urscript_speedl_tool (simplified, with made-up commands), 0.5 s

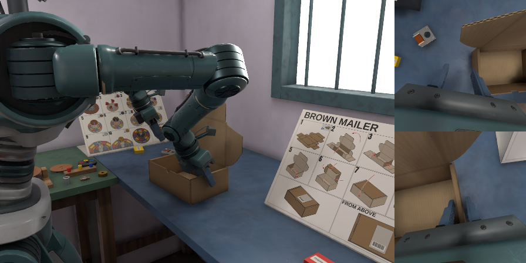R 25 392 915, 41 86 30, 64 -4 -76, 26. L -146 311 1150, 36 91 20, 40 4 -92, 52. Base. Camera 451, 0 25 97, 100 2 0

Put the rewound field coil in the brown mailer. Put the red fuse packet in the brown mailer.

right: speedl(in_tool([0.019, 0.134, -0.161, 0.03, -0.11, 0.07]), a=5)
right: rq_move(93)
left: speedl(in_tool([0.095, -0.223, 0.010, -0.32, -0.31, 0.83]), a=5)
left: rq_move(66)
set_base([0.000, 0.000, 0.000])
